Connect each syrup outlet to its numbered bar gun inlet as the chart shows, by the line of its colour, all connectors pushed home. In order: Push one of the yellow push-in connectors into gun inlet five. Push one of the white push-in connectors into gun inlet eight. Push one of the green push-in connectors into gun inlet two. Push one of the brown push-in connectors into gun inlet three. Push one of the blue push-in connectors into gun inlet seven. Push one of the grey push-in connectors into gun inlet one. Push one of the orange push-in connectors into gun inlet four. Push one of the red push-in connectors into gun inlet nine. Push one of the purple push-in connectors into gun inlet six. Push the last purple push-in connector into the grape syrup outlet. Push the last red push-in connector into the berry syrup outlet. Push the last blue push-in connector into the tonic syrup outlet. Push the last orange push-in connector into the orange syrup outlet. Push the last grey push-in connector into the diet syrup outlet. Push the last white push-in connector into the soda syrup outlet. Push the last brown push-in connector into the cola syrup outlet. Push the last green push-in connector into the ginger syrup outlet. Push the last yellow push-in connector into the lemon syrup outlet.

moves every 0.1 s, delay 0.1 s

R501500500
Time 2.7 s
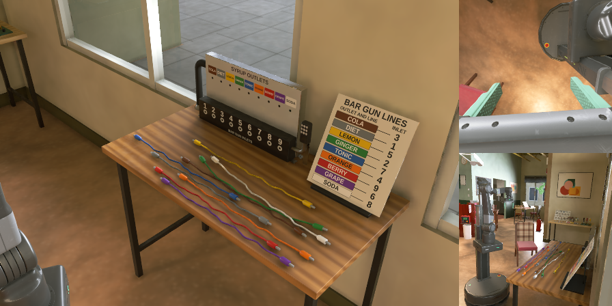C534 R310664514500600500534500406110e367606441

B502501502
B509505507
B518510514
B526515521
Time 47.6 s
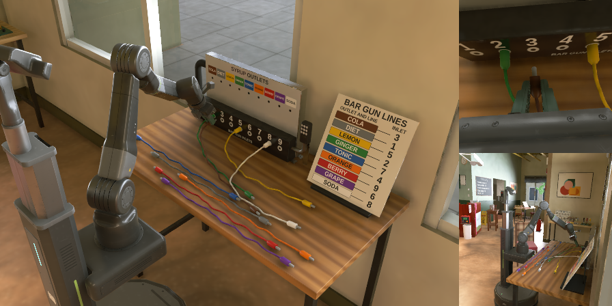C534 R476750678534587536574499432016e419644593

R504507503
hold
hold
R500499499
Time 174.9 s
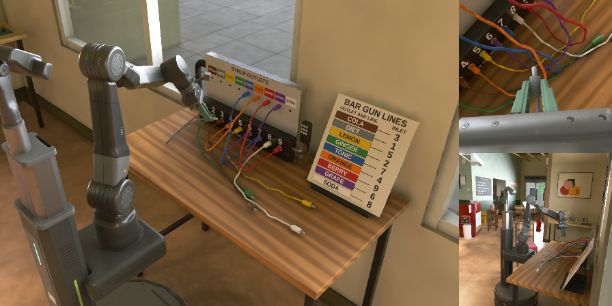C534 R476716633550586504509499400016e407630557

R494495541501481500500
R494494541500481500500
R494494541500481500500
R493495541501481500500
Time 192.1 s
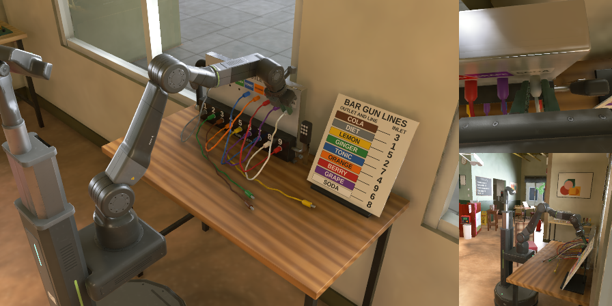C534 R552714640535586537573500432027e450647576

R498497499
R496491497
R492485492
R482482481
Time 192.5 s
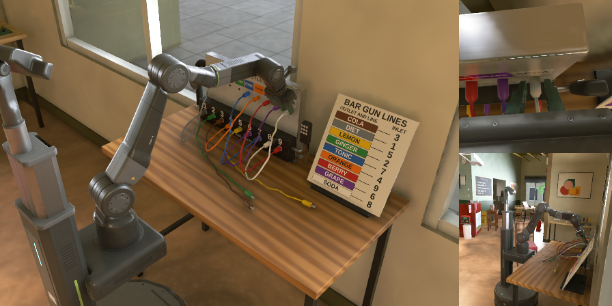C534 R551712639535586537573500432027e448645575

R474482470500501500500
R473489463500507500500
R476499461500513500500
R481505465500517500500
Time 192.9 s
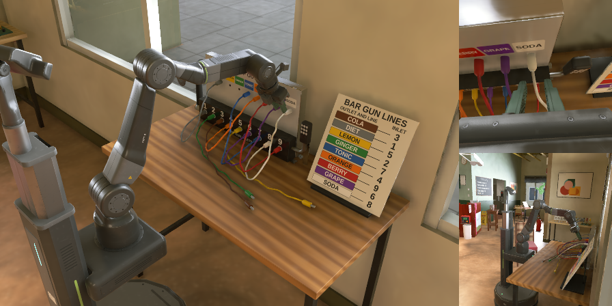C534 R541707626537586535568500427027e436637564

R486505470500518500500
R489506473500519500500
R489505473499519500500
R488505473499519501500
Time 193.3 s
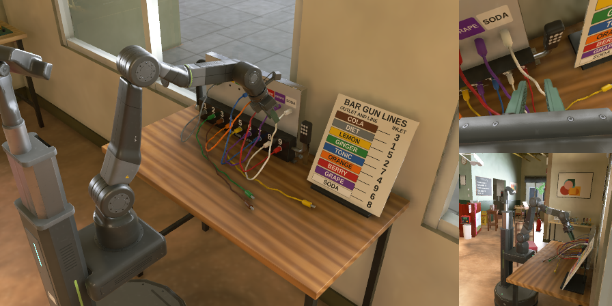C534 R536710613546586524546500411027e428633559

R489505473500519501500
R489506472500519500500
R488505472500519500500
R488505473500519500500
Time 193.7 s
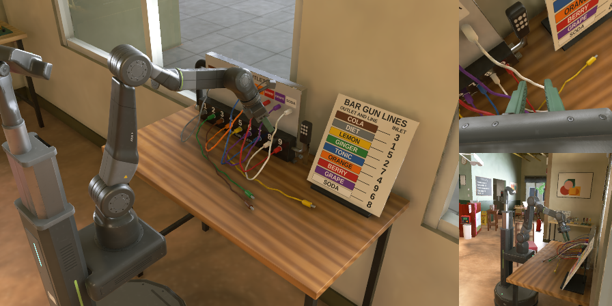C534 R531712601550586510519500402027e424631556

R488505473500519500500
R488507473499519500500
R488508473499519500500
R488509474500519500500
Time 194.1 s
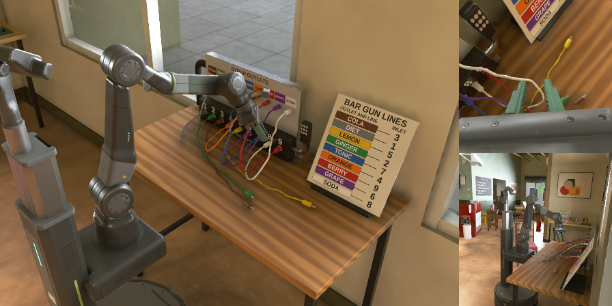C534 R527715589551586495491500400027e421630553

R488510474500519500500
R488512475500519501500
R488514476500519501500
R489515478500519500500
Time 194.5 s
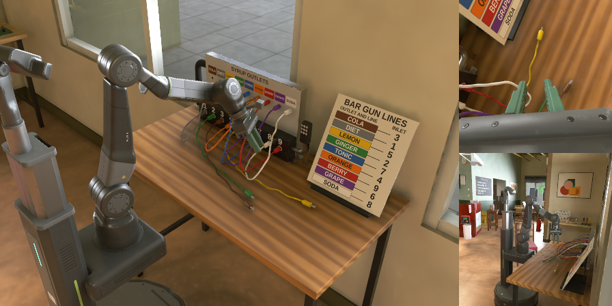C534 R522720578547586482463501407027e420630553

R490517479500519500500
R490519480500519500500
R490520481500519500500
R490522483500519500500
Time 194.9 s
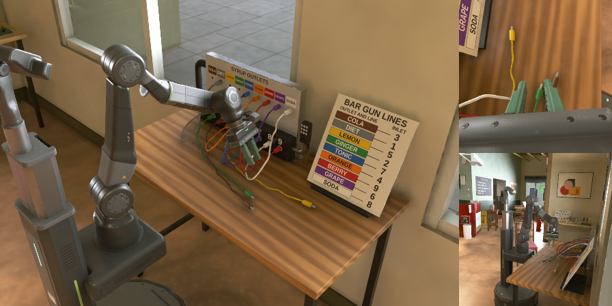C534 R518728569540586469438501422027e423631554

R491524485500519500500
R492529486500518501500
R492533487500516501500
R494528490500511500500
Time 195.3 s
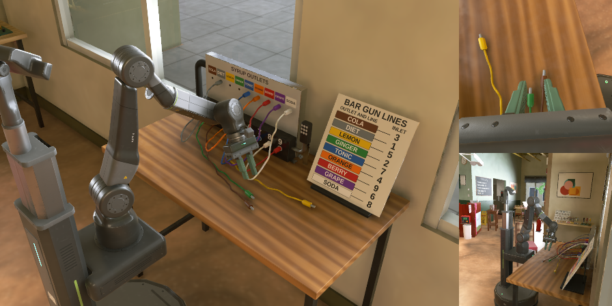C534 R514740562529587460419500442027e431634559

R496520493
R497510497500501500500
R499503499
R499500500
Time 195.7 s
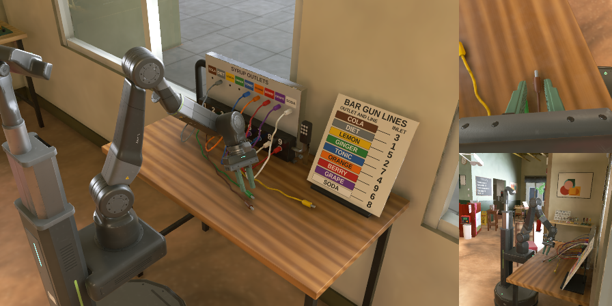C534 R513747560526587458415500448027e435635560

hold
R499500500
R500505499
R500512498
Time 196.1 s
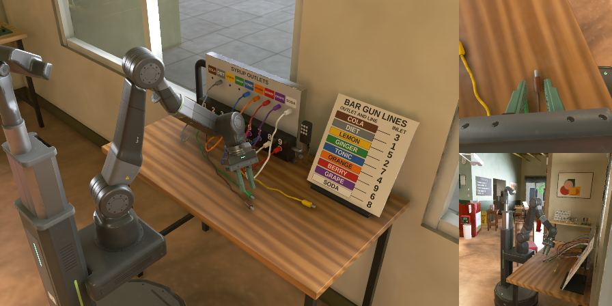C534 R513748560526587458415500447027e435635560

R500520497
R500524497
R500522498
R500517499
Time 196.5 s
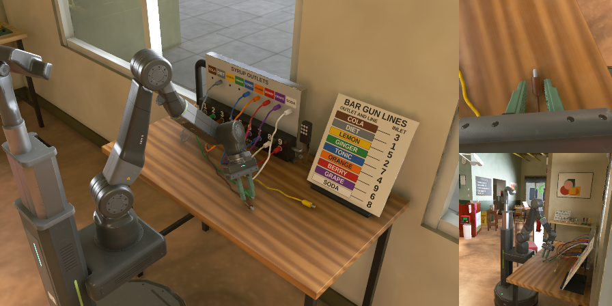C534 R513758559526587458415500447027e441638563

R500513499
R499510499
R499505499
R499501500
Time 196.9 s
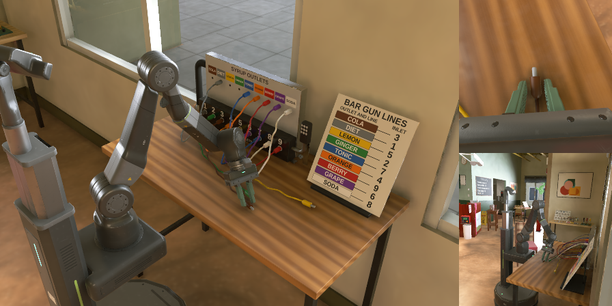C534 R514762558526587458415500447027e444640565

hold
R499499500499500500473
hold
hold
hold
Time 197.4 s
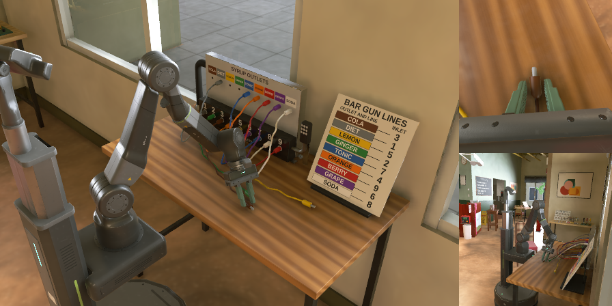C534 R514762559526586457415500447027e444640565

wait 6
R500500499
hold
hold
hold
